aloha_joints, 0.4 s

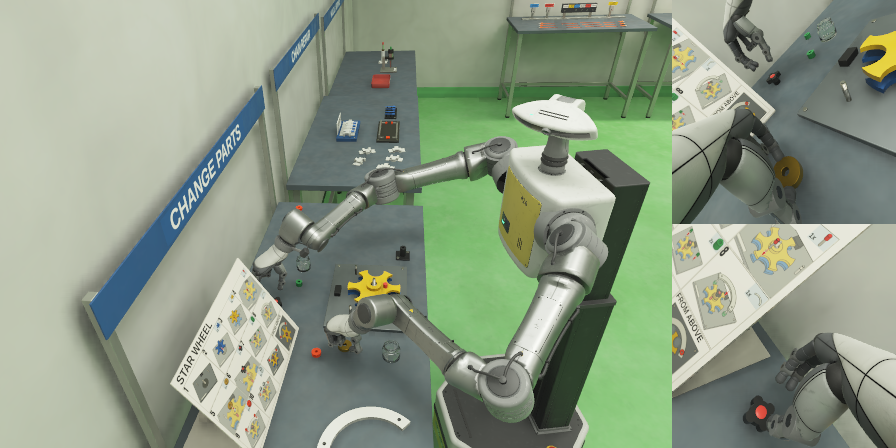R joints 73 24 -65 61 51 -58 42, 854 -43 81, 0 0 -100, 97 25 0, 40, tips 14 23 134, 26 79 135, 7 79 135, -11 43 72. L joints 46 53 -56 112 48 -58 33, 648 170 28, 0 0 -100, -81 58 0, 21, tips 15 -24 122, 17 -75 123, 7 -47 70, -11 -45 62. Torso joints 733. Base. Camera 696 1084 1070, -4 -83 -56, -100 8 -5
[0.805, 0.932, -0.983, 1.963, 0.842, -1.008, 0.567, 0.20, 0.015, -0.024, 0.122, 0.017, -0.075, 0.123, 0.007, -0.047, 0.070, -0.011, -0.045, 0.062, 1.275, 0.411, -1.137, 1.058, 0.897, -1.007, 0.727, 0.39, 0.014, 0.023, 0.134, 0.026, 0.079, 0.135, 0.007, 0.079, 0.135, -0.011, 0.043, 0.072, 0.733, 0.000, 0.000, 0.000]

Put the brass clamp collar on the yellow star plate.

[0.880, 0.823, -1.005, 2.125, 0.772, -1.202, 0.730, 0.06, 0.015, -0.032, 0.120, 0.018, -0.068, 0.121, 0.007, -0.048, 0.068, -0.011, -0.046, 0.061, 1.275, 0.411, -1.137, 1.057, 0.896, -1.007, 0.727, 0.63, 0.012, 0.010, 0.134, 0.026, 0.091, 0.135, 0.007, 0.092, 0.135, -0.011, 0.043, 0.072, 0.733, 0.000, 0.000, 0.000]
